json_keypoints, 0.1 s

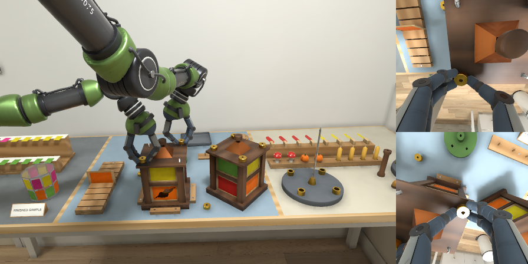R 583 -17 192, 5 -2 -100, 89 -46 6, 15, tips 0 -16 144, 12 16 146, -12 15 146. L 423 -6 193, -4 5 -100, 53 -85 -7, 15, tips 0 16 144, 12 -16 146, -12 -15 146. Base. Camera -35 -636 624, 69 60 -42, 64 -77 -4
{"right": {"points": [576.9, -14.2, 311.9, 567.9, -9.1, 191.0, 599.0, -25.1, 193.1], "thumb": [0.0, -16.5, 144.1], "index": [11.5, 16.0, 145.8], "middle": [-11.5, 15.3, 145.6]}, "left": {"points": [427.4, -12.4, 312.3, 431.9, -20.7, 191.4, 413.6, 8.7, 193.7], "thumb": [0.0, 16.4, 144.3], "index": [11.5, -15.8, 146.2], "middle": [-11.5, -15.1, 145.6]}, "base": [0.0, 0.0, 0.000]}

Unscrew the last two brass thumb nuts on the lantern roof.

{"right": {"points": [576.6, -15.1, 312.8, 572.4, -14.1, 192.4, 592.1, -19.9, 193.4], "thumb": [0.0, -1.7, 138.0], "index": [11.5, 4.8, 141.7], "middle": [-11.5, 5.3, 141.8]}, "left": {"points": [427.3, -10.7, 312.7, 430.5, -13.5, 192.3, 416.9, 1.3, 193.3], "thumb": [0.0, 2.0, 137.9], "index": [11.5, -2.6, 140.9], "middle": [-11.5, -4.2, 141.7]}, "base": [-0.1, 0.0, 0.000]}
